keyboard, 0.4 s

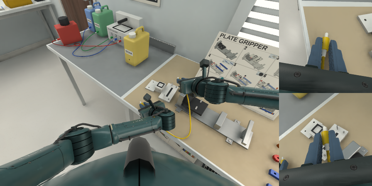R 190 422 456, -23 53 82, 96 1 27, 14. L 20 550 412, -38 56 74, 88 -3 47, 14. Base. Head 0 48. Camera 581, 0 74 67, 100 0 0

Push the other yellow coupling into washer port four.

R> x14 L> a12 r35 s17 e10 j2 x14
